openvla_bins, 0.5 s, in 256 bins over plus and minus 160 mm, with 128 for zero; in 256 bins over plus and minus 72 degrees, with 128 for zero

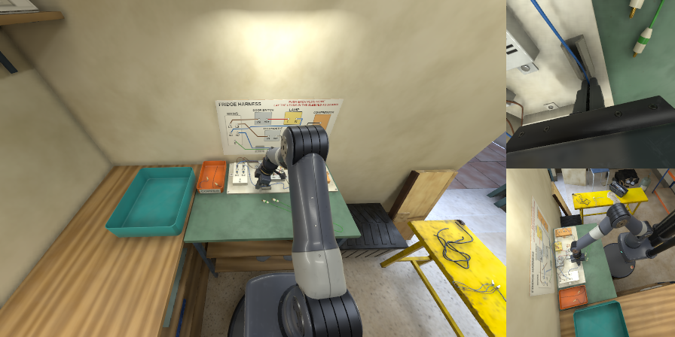R 24 94 894, -31 67 67, 2 71 -70, 2. Base. Head 0 45. Camera 728, 0 -71 -71

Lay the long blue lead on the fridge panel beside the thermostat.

127 120 135 134 141 145 58 128 128 128 128 128
